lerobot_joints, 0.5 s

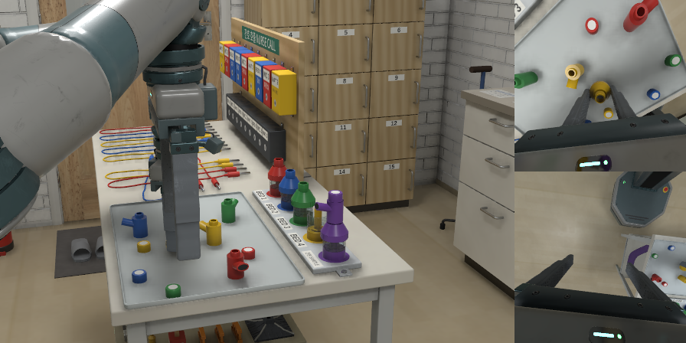R joints 106 66 -82 125 -71 105 -118, 446 -348 251, 0 0 -100, 0 100 0, 128. L joints 97 31 -110 122 -94 73 66, 484 110 29, 0 0 -100, -43 -90 -1, 49. Torso joints 639. Base. Camera 379 -1045 540, 21 93 -31, 97 -23 -1
{"right_j1.pos": 106.2, "right_j2.pos": 66.2, "right_j3.pos": -81.7, "right_j4.pos": 125.4, "right_j5.pos": -70.9, "right_j6.pos": 104.7, "right_j7.pos": -117.8, "right_grip.pos": 100, "left_j1.pos": 97.0, "left_j2.pos": 30.6, "left_j3.pos": -110.1, "left_j4.pos": 122.3, "left_j5.pos": -94.2, "left_j6.pos": 73.1, "left_j7.pos": 66.0, "left_grip.pos": 38, "t1.pos": 639.5, "forward.pos": 0.0, "left.pos": 0.0, "turn_left.pos": 0.0}

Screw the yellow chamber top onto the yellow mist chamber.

{"right_j1.pos": 106.3, "right_j2.pos": 66.1, "right_j3.pos": -81.6, "right_j4.pos": 125.2, "right_j5.pos": -70.8, "right_j6.pos": 104.8, "right_j7.pos": -117.9, "right_grip.pos": 100, "left_j1.pos": 102.9, "left_j2.pos": 29.9, "left_j3.pos": -106.6, "left_j4.pos": 114.8, "left_j5.pos": -84.3, "left_j6.pos": 76.4, "left_j7.pos": 80.2, "left_grip.pos": 31, "t1.pos": 637.8, "forward.pos": 0.0, "left.pos": 0.1, "turn_left.pos": 0.0}
